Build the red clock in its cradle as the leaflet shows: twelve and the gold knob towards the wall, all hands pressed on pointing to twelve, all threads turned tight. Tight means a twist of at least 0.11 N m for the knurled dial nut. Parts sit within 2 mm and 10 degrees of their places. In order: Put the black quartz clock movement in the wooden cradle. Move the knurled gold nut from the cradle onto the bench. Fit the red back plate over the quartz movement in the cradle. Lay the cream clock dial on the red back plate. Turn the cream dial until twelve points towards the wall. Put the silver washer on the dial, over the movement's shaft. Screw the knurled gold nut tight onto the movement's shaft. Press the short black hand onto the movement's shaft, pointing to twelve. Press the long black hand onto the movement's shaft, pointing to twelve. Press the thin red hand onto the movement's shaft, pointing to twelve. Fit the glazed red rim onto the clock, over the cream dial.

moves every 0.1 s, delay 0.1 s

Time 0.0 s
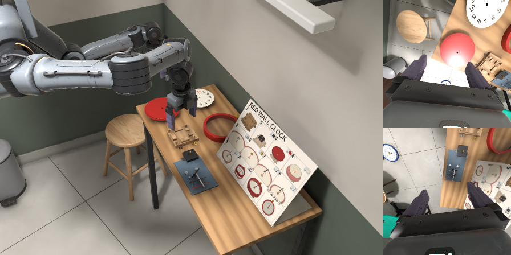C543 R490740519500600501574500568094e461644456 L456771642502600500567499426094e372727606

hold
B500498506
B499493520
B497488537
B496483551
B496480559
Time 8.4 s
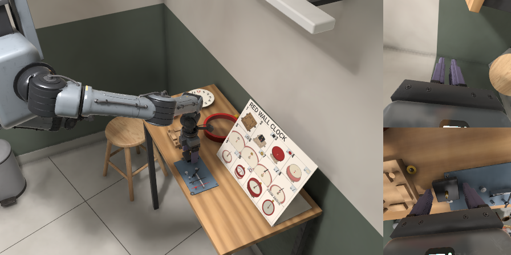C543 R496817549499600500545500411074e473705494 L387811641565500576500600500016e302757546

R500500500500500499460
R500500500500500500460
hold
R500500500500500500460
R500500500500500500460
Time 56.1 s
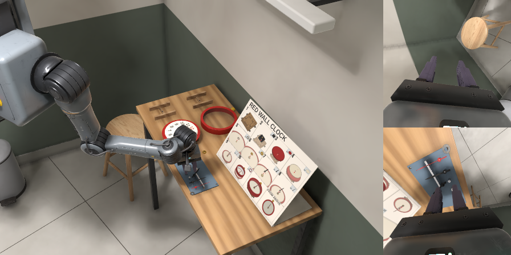C543 R497807516507599511401508486026e409759512 L358790637542557570453580463050e286752522

R505507457492533506500
R504510470495521504500
R503512483498510502500
R501507493499503501500
hold
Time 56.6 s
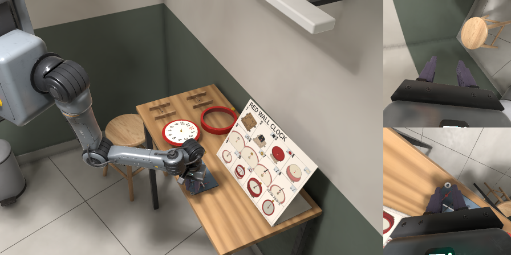C543 R499812498500600500404500529026e413760500 L358790637542557570453580463050e286752522

R500500500
hold
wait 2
R499509501
R499517501
R499517500
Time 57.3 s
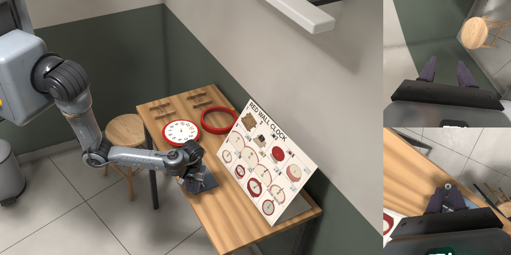C543 R499814498500600500404500529026e413761499 L358790637542557570453580463050e286752522

R500512500
R500506501
hold
R500501500501500500473
hold
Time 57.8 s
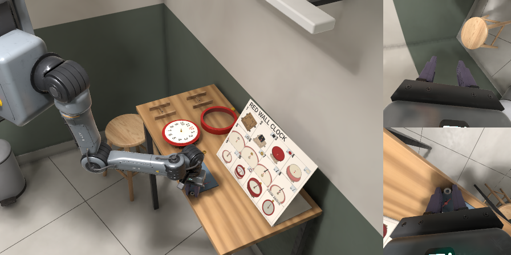C543 R499819498500600500404500529026e413761494 L358790637542557570453580463050e286752522

hold
hold
hold
hold
hold
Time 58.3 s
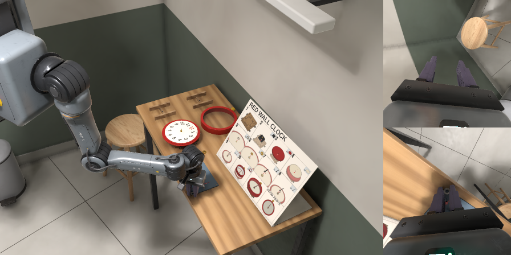C543 R499819498500600500404500529016e413761495 L358790637542557570453580463050e286752522

hold
R499489500
R499478501
R500478504500499500500
R499484508499496499500
R497489518499491499500
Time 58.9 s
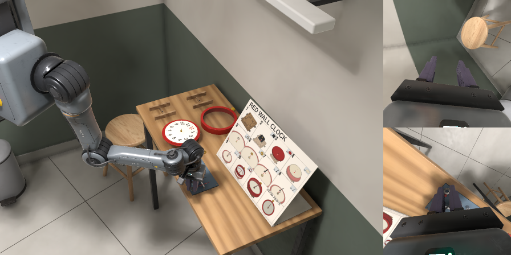C543 R499812500500600500404500527016e413760501 L358790637542557570453580463050e286752522

R495491529500485499500
R494490541500480499500
R492489550500476499500
R491490553500474499500
R492491553500474500500
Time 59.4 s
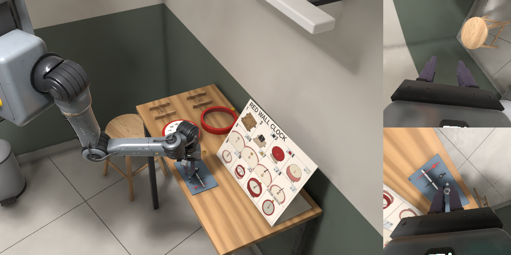C543 R495806520503600500400503492016e411760506 L358790637542557570453580463050e286752522

R492493554500474501500
R491494555500474500500
R491496554500473500500
R491498553500473500500
R492499553500474501500
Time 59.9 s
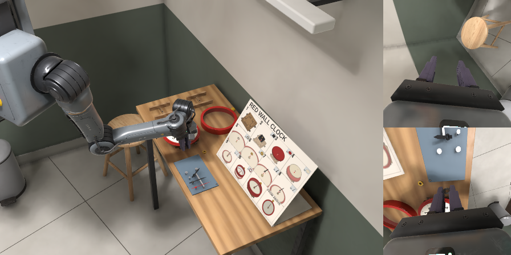C543 R491803550502600500417502445016e414758514 L357790637542557570453580463050e286752522

R492501553499474502500
R492501551500475502500
R493501546500478501500
R494503534500484501500
R496505521501491500500
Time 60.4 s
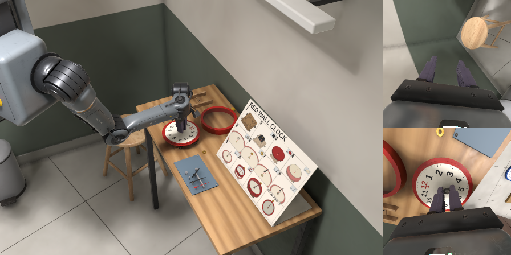C543 R487803577500600499450499413016e425753522 L358790637542557570453580463050e286752522

R498504509501496500500
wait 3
R500500500
hold
hold
R500503500
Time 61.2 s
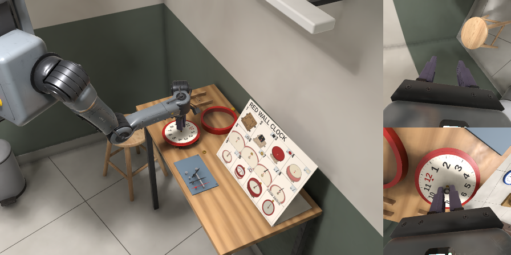C543 R486805581500600500455500411016e428752523 L358790637542557570453580463050e286752522

R500506499
R500508499
R500507500
R500504500
hold
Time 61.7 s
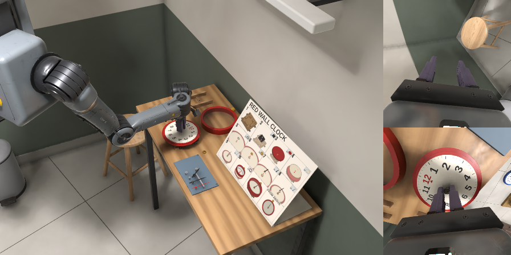C543 R486807581500600500455500411016e430752521 L358790637542557570453580463050e286752522

hold
hold
R500502500
R500504500
R500505500
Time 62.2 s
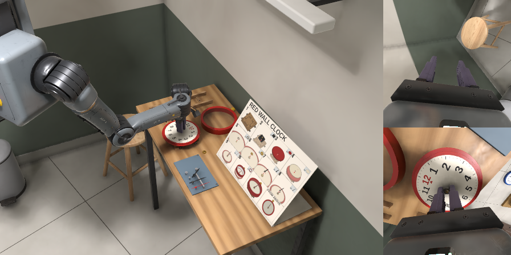C543 R486808580500600500455500411016e430752520 L358790637542557570453580463050e286752522

R500505501
R500503500
hold
hold
R500501500500500500510
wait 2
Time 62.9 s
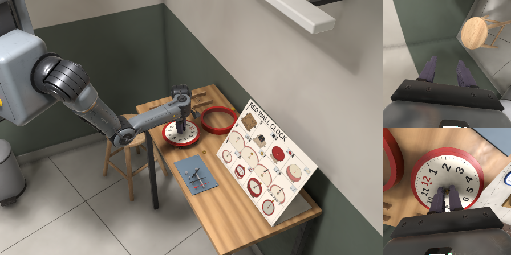C543 R486810581500600500455500411016e431753519 L358790637542557570453580463050e286752522

hold
hold
hold
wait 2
R500490500
R500481500
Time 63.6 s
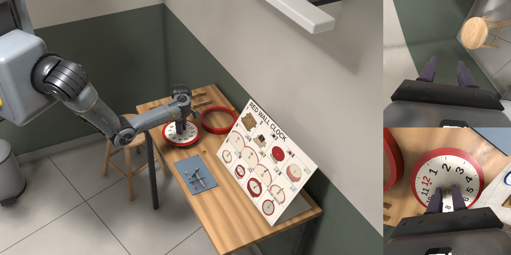C543 R486810580500600500455500411026e431753519 L358790637542557570453580463050e286752522

R502482499500497500500
R505489496500493500500
R512495489500484500500
R519498483500474500500
R527501478500465500500e515497494
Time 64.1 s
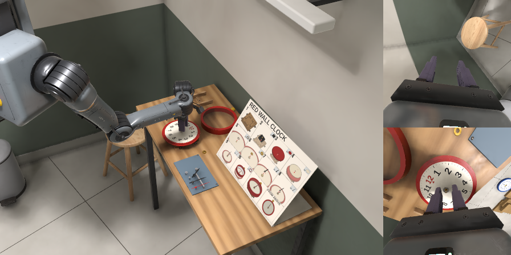C543 R490803577500600500472500404026e429751524 L357790637542557570453580463050e286752522

R531503474500459500500e517499488
R531504472500457500500e520498487
R530505474500457500500e521497486
R527505477500461499500e522496485
R523506480500467499500e519496485
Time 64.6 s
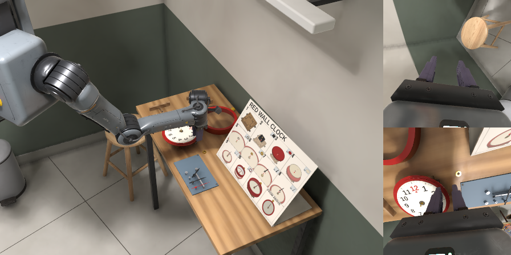C543 R506805563499600500546500411026e439750519 L358790637542557570453580463050e286752522

R517509486500479500500e516497485
R510511491500491500500e513497486
R504508496
hold
R500500500500500500500
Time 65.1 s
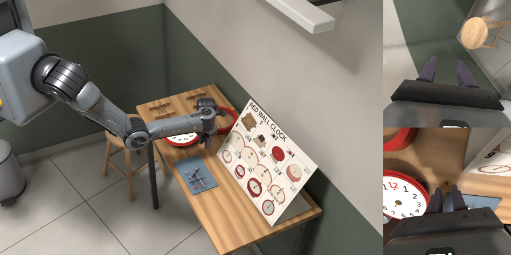C543 R513809558500600500568500427026e447748512 L358790637542557570453580463050e286752522

R500500500
R500500500
hold
R500501500
R500508500
R499517500
R499521500
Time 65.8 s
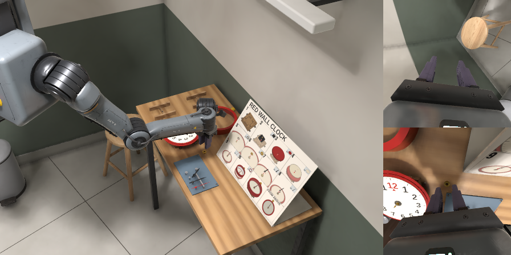C543 R513810558500600500568500427026e447748510 L358790637542557570453580463050e286752522

R500521500
R500517500
R500512500
hold
R500501500
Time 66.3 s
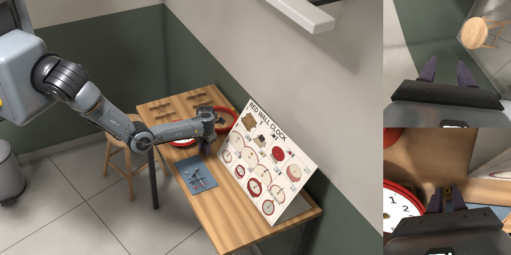C543 R512820558500600500568500427026e451747505 L358790637542557570453580463050e286752522

hold
R500500500500500500474
hold
hold
hold
hold
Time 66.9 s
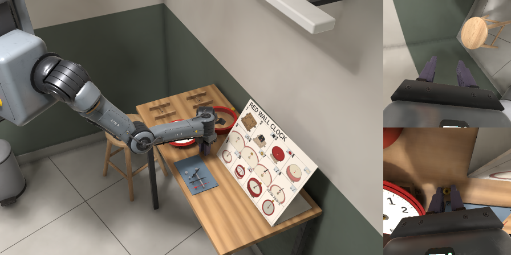C543 R512821557500600500568500427016e451747505 L358790637542557570453580463050e286752522

hold
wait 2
R500488501
R500476501
R500471501
R499473501500499500500e488502519
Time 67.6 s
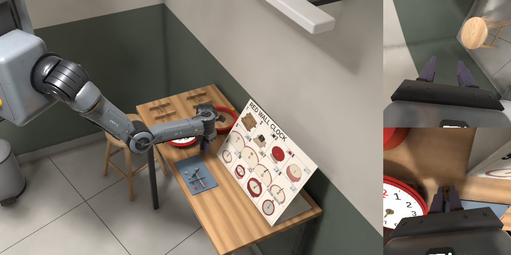C543 R512815558500600500568500427016e449747507 L358790637542557570453580463050e286752522

R495480504500497500500
R489488508499494500500
R480491516499490500500e480504517
R472490524500486500500e473506520
R465492530500482501500e472505520
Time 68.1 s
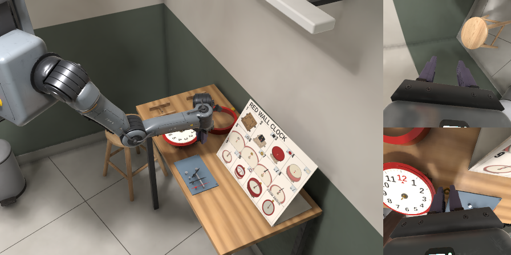C543 R508805562500600500575500433016e442749517 L358790637542557570453580463050e286752522

R463495533500480500500
R465497530500482500500
R470500526500485500500e484502508
R480503518500490500500e492502501
R488506510500495501500e498501498
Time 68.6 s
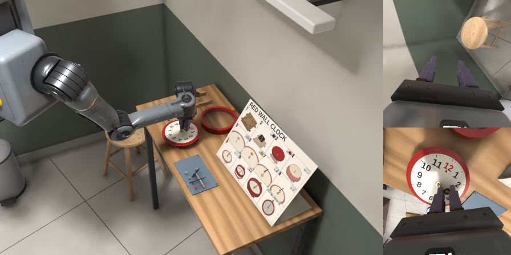C543 R489802578500600500592500461016e429751525 L358790637542557570453580463050e286752522

R495504504500498501500
R499502501
hold
hold
hold
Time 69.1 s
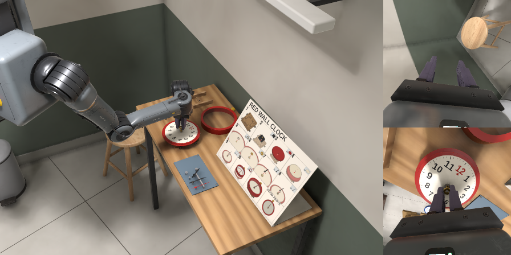C543 R486804581500600500594500466016e429751524 L358790637542557570453580463050e286751522

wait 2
R500503500
R500506500
R501507499
R500506500
R500504500
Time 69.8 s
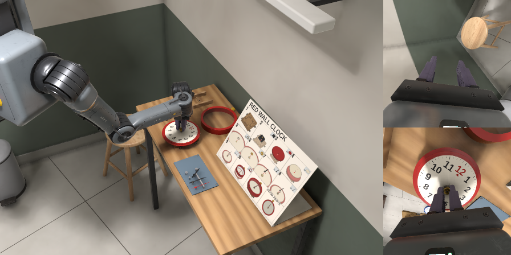C543 R486807581500600500594500466016e430751523 L358790637542557570453580463050e286752522

hold
hold
hold
R500503500
R500505500
R500504499
